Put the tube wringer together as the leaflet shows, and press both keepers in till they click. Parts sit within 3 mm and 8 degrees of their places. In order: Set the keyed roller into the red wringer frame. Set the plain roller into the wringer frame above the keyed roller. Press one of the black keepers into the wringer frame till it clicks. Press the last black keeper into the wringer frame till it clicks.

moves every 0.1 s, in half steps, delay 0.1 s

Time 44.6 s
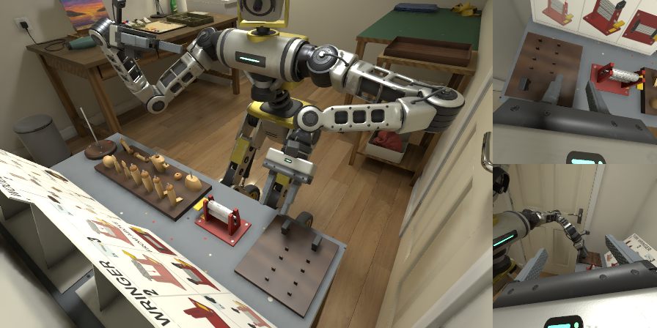C539 R448545424588507452458464417110e409606480 L513618352462575446418500558044e604573385

L533526494
L520520497
L509512498
hold
L500500500
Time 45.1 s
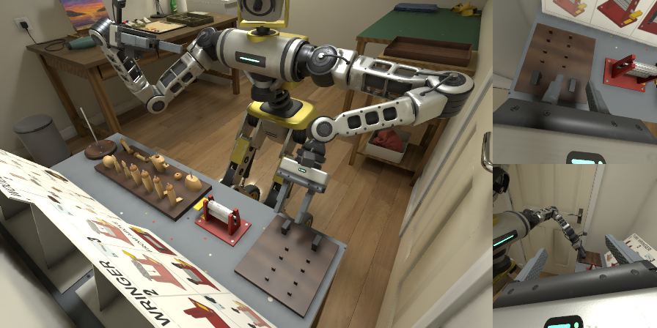C539 R448545424588507452458464417110e409606480 L520623351462575446418500558044e610567391

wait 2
L498512497
L497524492500502500484
L497532492
L499530496
L499524498
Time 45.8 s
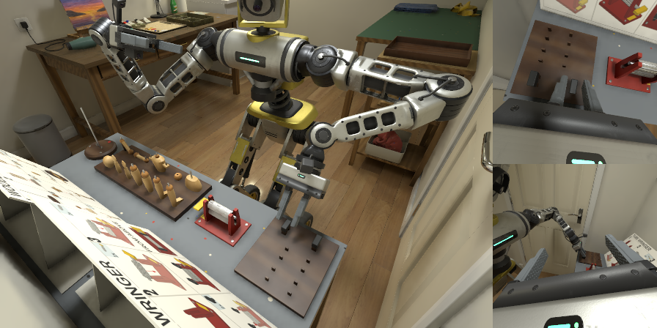C539 R448545424588507452458464417110e409606480 L519627349462575447419500558028e609568390

L499516498
hold
L500502500
L500500500500500500472
hold
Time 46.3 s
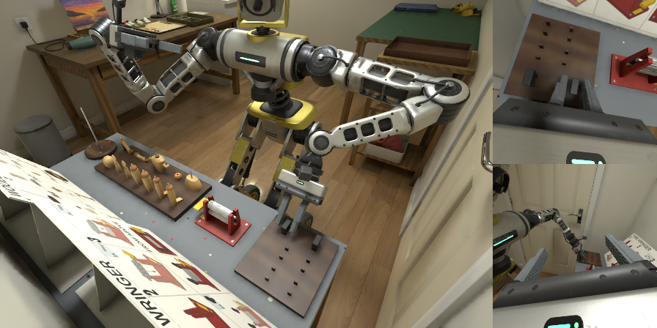C539 R448545424588507452458464417110e409606480 L519631349462575447419500558028e609570389

hold
hold
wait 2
L497478502
L488456504
L460446511
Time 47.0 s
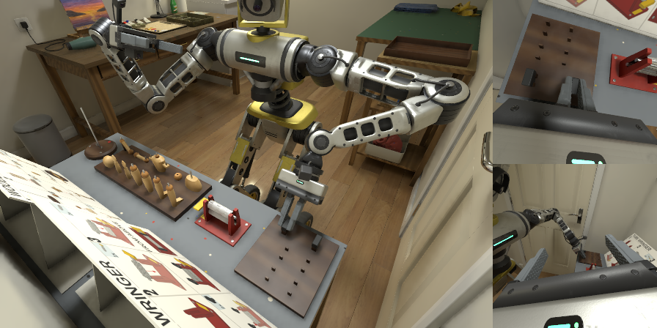C539 R448545424588507452458464417110e409606480 L519629349462575447419500558013e609570389

L432448520
L416454525e424548442
L409460526e405550440
L406466525e393546444
L405474528
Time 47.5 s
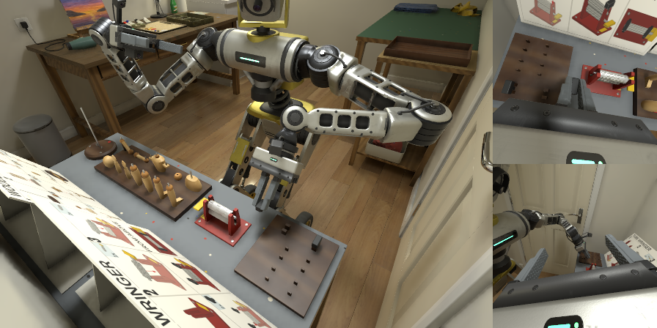C539 R448545424588507452458464417110e409606480 L501616354462575447419500558013e594579378

L407480527
L410486527
L422494523
L436500519
L459508512
